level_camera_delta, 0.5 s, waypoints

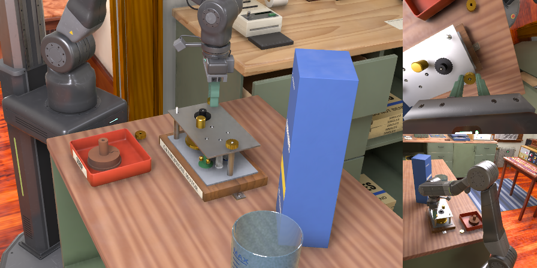R 53 726 1354, 0 100 0, -10 0 100, 27. Base. Camera 850, 2 52 85, 100 -3 0

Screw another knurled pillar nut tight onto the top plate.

R499501501500639500473 B500500500
